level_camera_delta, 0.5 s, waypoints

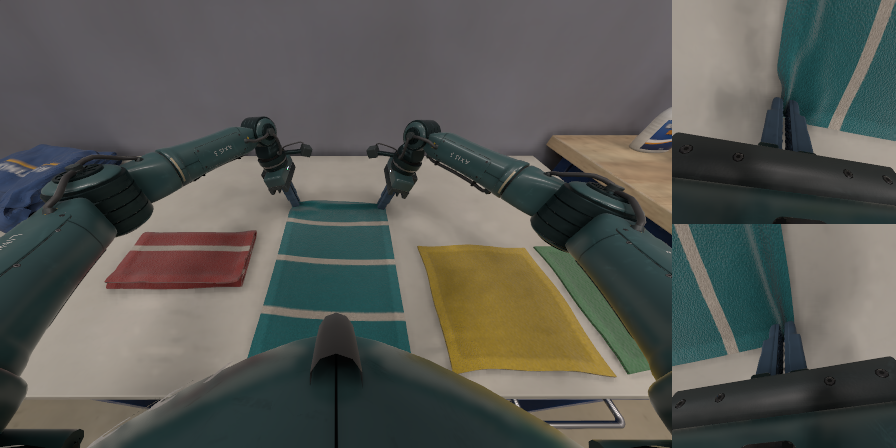R 131 416 487, -27 96 2, 5 -1 100, 4. L -118 416 499, 26 96 0, -4 1 -100, 5. Base. Head 0 46. Camera 1253, 0 72 70, 100 0 0

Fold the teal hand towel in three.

R500506496500500500496 L498506496499500501495 B499500500 E500500
